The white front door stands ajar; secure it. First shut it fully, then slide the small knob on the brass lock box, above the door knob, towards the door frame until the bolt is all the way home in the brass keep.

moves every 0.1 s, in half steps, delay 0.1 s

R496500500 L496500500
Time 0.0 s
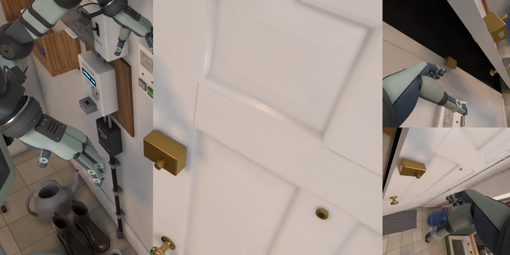C545 R459629349500600500599500490081t513490603i518589604m503590605r489590602e385639353 L476635442499600500401499511081t513510603i518411604m503411605r489410602e398640455

R506502502506502498500t500503501i500497501m500496500r500496500
R520506506514506494500t500507501i500493501m500493500r500493500
R536512508522510490500t500510501i500490501m500490500r500490500
R546516510528512488500t500511500i500489500m500489500r500490500
R550518512532514488500t500511500i500490500m500489500r500489500
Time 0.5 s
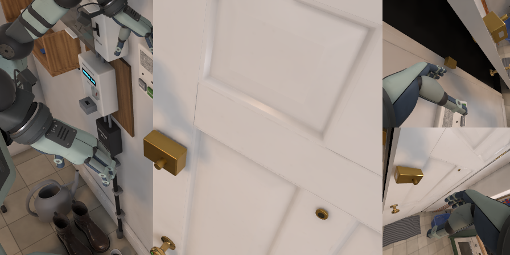C545 R465630351505599512599497484070t513498605i518580606m503581605r490581602e385640351 L476635442499600500401499511081t513510603i518411604m503411605r489410602e398640455

R548520512534514486500t500511500i500490500m500489500r500489500
R544520512534514486500t500511500i500489500m500489500r500489500
R538520512534516486500t500506500i500498500m500499500r500495500
R536522512532516484500t501519497i500491499m500495499r500495500
R532520514532516484500t500501500i500498500m500498500r500498500
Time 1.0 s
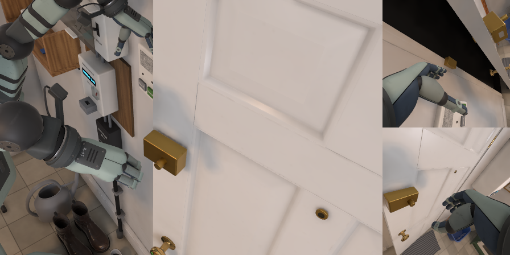C545 R479636355520589541595493469043t513512605i518567606m503569605r490567602e384639346 L476635441499600500401499511081t513510603i518411604m503411605r489410602e398640455

R526520514532516484500t500501500m500499500r500498500
R522522514532518484500t499494501i500501500m500498500
R516524516530518484500m500498500e482502464
R508524516530520484500e486508454
R502526516530520484500e488512446
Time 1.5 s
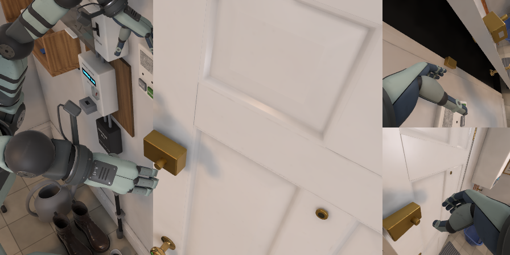C545 R486642360540570560587491452037t512515605i518564605m503565605r490565602e378639338 L476635442499600500401499511081t513510603i518411604m503411605r489410602e398640455

R498526516528518482500e490514448
R494526518528518482500e492514456
R492526520528520482500e496516462
R492528522528520482500e506518462
R492532524528518480500e518522464
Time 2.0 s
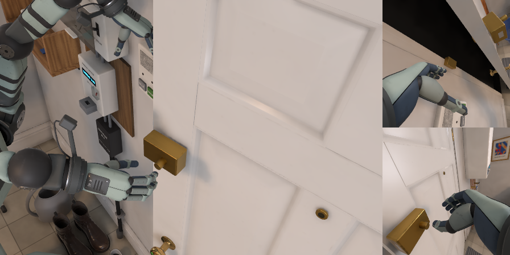C545 R486648365561544566576493435037t512515605i518564605m503564605r490565602e374643325 L475635441499600500401499511081t513510603i518411604m503411605r489410602e398640455

R494534524526518480500e526520474
R498534524526518482500e532516488
R500530522522514484500e536514496
R500524520518510488500e536514498
R498514514512506492500e528510500
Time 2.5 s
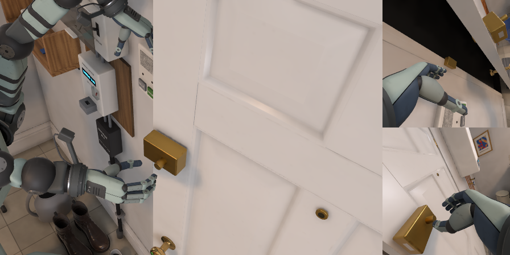C545 R486656370576518563564499423037t512515605i518564605m503564605r490565602e380647319 L476635441499600500401499511081t513510603i518411604m503411605r489410602e398640455

L496498502
hold
hold
hold
hold
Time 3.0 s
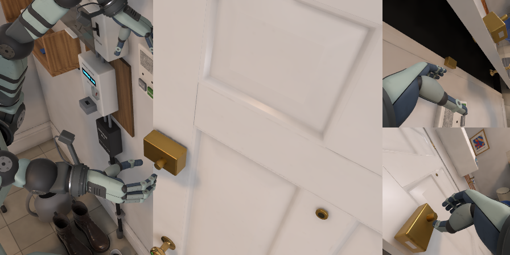C545 R486657371577514562563500422037t512515605i518564605m503564605r490565602e383649319 L475634442499600500401499511081t513510603i518411604m503411605r489410602e398640455

hold
R498498502500502500500
hold
hold
hold
hold
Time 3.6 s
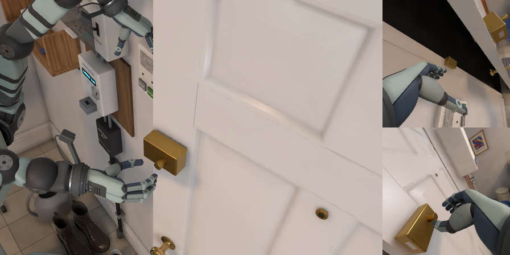C545 R487657372578514561562500422037t512515605i518564605m503564605r490565602e383648319 L476635442499600500401499511081t513510603i518411604m503411605r489410602e398640455

R506500512
R518500524
R522500530
R520500530
R516498530
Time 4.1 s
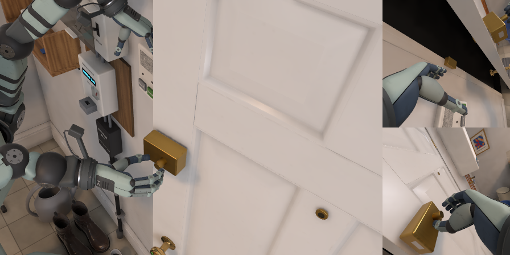C545 R491657376578514561562500421037t512515605i518564605m503564605r490565602e387647324 L476635442499600500401499511081t513510603i518411604m503411605r489410602e398640455

R512498528
R520500538t502499500
R534502552
R548504572t505496501
R563508588t508495502
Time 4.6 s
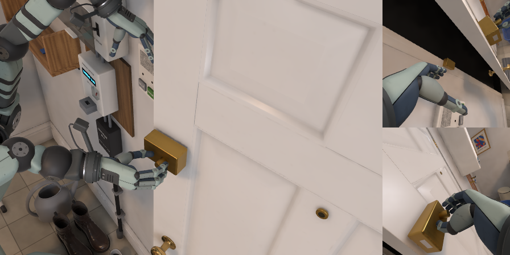C545 R492656379578513561562500422033t506519602i518564605m503564605r490565602e391647330 L473633439500600501401500511081t513510603i518411604m503411605r489410602e398640455

R577512601t511492504
R587516607t514489505
R587514601t516488505
R579512589t517487504
R558502570500502498500t514488502
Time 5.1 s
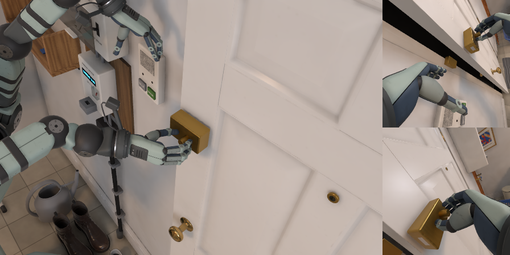C545 R507657399577515563563500423035t514516605i518564605m503564605r490565602e402648347 L476635443499600500401499511081t513510603i518411604m503411605r489410602e399641457

R534494540t501497500
R518488522t493504499
R518492520t491506499
R526498526t494504499 L494500494
R532504532
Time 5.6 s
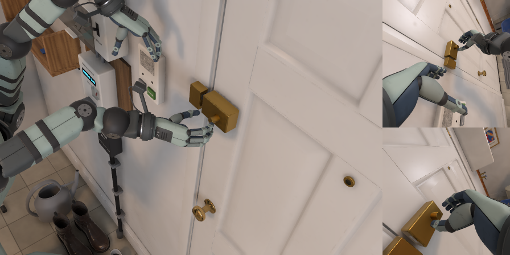C545 R518656410578514561562500422038t514513605i518564605m503564605r490565602e409654362 L474634440500600500401500511081t513510603i518411604m503411605r489410602e397640455

R528504530 L510506512
R516502520 L502502508
R500496506
hold
hold
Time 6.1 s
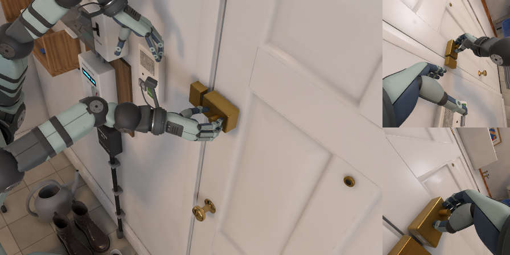C545 R523657415577514562562500422038t512514605i517564605m503564605r490565602e413660370 L476635442499600500401499511081t513510603i518411604m503411605r489410602e397640455

hold
R492502504
R484502510t500501500
R478498518
R472496524
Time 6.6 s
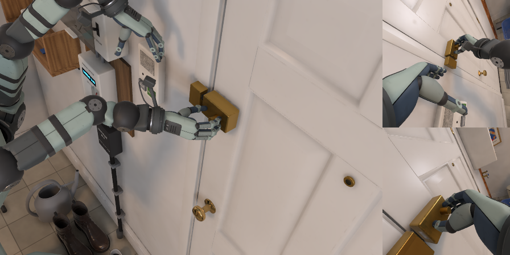C545 R522657416578514561562500422038t513514605i518564605m503566606r490565602e412659371 L476635442499600500401499511081t513510603i518411604m503411605r489410602e398640455

R468496530
R468498530i500499500m500495499
R472498526m500494499
R478498520
R484498516i500497500m501491499
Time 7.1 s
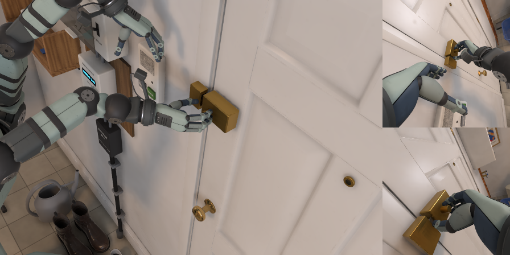C545 R516657422578514561562500421041t513515605i518567605m503571606r490565602e410658373 L476635442499600500401499511081t513510603i518411604m503411605r489410602e397640456

R486498514m501488498
Ri499495500m501486497 L492498504
Ri499495500m501485497
R488498510t500496500i499498500m501488497r500503500
R488498498t500492500i498502500m501491497r500507500
R486498482t500489499i498507499m501495497r500510500
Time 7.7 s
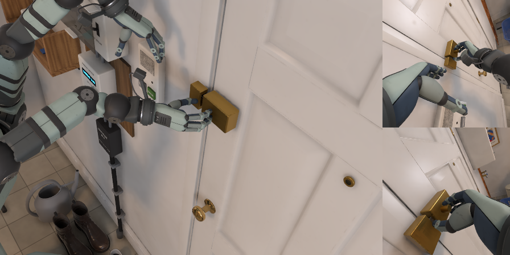C545 R516657422578514561562500421042t513514605i518567606m503571606r490565602e409657374 L476635441499600500401499511081t513510603i518411604m503411605r489410602e397640455

R468496462t500488500i498512499m501500498r500511500
R444494448t500488500i499515499m501507499r500511500
R430496438t500489500i501512500m500514501r500511500
R430500436t500489499i501508500m500516501r500509500 L498500494
R440500444i501506499m499514501r500507500
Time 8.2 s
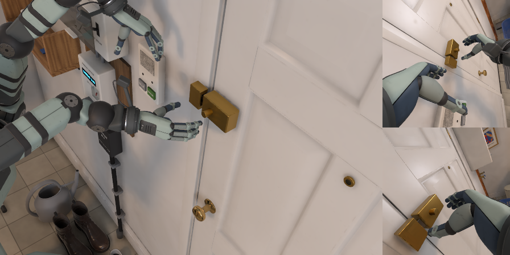C545 R506657413577514562562500422070t513497605i516583605m504576605r489582603e404649360 L475634442499600500401500511081t513510603i518411604m503411605r489410602e397640455

R452500458r500505500
R470500480
hold
hold
R498498500
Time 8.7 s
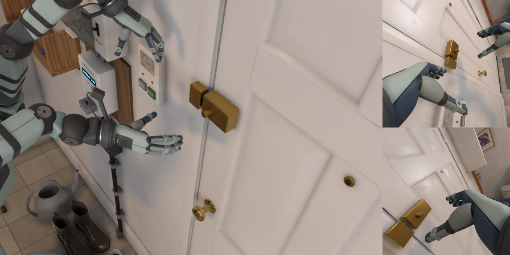C545 R495657404577514562562500422081t512490603i517588605m503589606r489590603e397645349 L476635442499600500401499511081t513510603i518411604m503411605r489410602e398640455

hold
hold
hold
hold
hold
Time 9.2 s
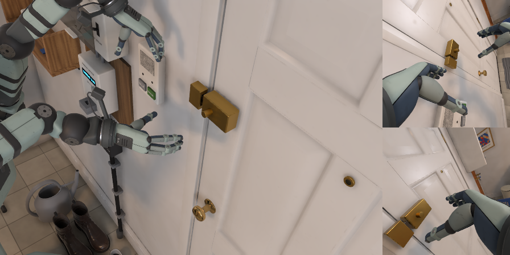C545 R496657404577514562562500422081t512490603i517588605m503589606r489590603e397645349 L476635442499600500401499511081t513510603i518411604m503411605r489410602e398640456

hold
hold
L496500498
hold
hold
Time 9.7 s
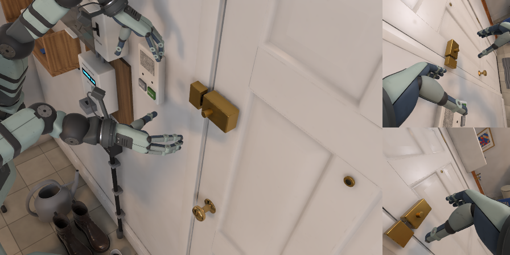C545 R496657404577514562562500422081t512490603i517588605m503589606r489590603e397645349 L476635442499600500401499511081t513510603i518411604m503411605r489410602e398640455

hold
hold
hold
hold
hold
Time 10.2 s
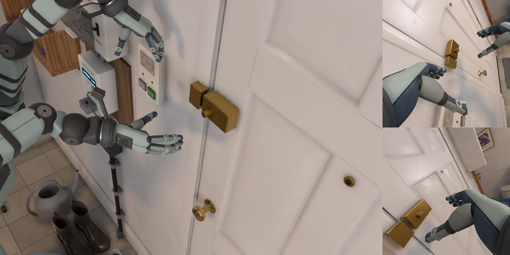C545 R496657404577514562562500422081t512490603i517588605m503589606r489590603e397645349 L476635442499600500401499511081t513510603i518411604m503411605r489410602e398640455

done
